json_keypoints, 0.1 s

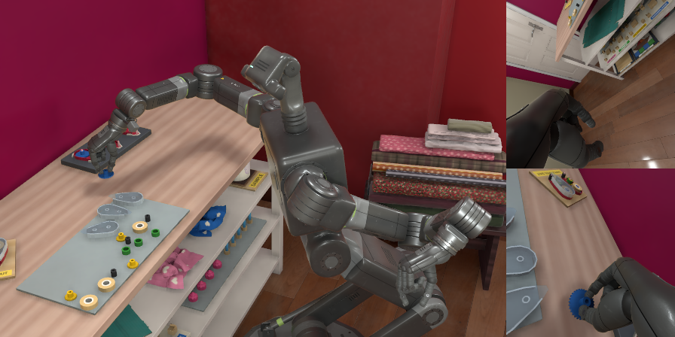R 577 -287 902, 0 0 -100, 98 21 0, 3, tips 15 34 124, 16 59 126, 7 44 67, -10 41 60, -21 40 54. L -121 463 921, 11 40 -91, -97 26 0, 12, tips 15 -27 124, 16 -65 126, 7 -44 74, -10 -40 66, -21 -39 59. Base. Camera 401 1533 1941, -13 -85 -51, -99 16 -1
{"right": {"points": [577.4, -286.6, 1021.7, 566.4, -289.0, 901.7, 588.6, -284.1, 901.7], "thumb": [15.4, 33.8, 124.5], "index": [15.7, 58.8, 125.7], "middle": [6.7, 44.1, 67.4], "ring": [-10.2, 40.9, 60.1], "little": [-21.3, 40.3, 54.4]}, "left": {"points": [-134.1, 415.9, 1031.0, -136.8, 467.5, 921.5, -106.0, 459.2, 921.5], "thumb": [14.7, -27.5, 124.2], "index": [15.7, -65.1, 125.9], "middle": [6.7, -43.7, 73.8], "ring": [-9.7, -40.1, 65.8], "little": [-21.4, -38.9, 59.3]}, "base": [0.0, 0.0, 0.000]}

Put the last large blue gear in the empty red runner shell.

{"right": {"points": [572.9, -345.0, 1020.3, 562.7, -347.3, 900.4, 582.2, -343.1, 900.3], "thumb": [16.0, 39.9, 122.8], "index": [16.6, 52.8, 123.8], "middle": [6.7, 44.0, 67.1], "ring": [-10.5, 41.3, 59.2], "little": [-20.8, 40.3, 54.4]}, "left": {"points": [-133.8, 416.1, 1030.7, -136.6, 467.6, 921.2, -105.8, 459.4, 921.1], "thumb": [14.8, -27.5, 124.1], "index": [15.6, -65.2, 125.9], "middle": [6.6, -43.7, 73.2], "ring": [-9.7, -40.1, 65.9], "little": [-20.8, -39.0, 58.7]}, "base": [0.0, 0.0, 0.001]}
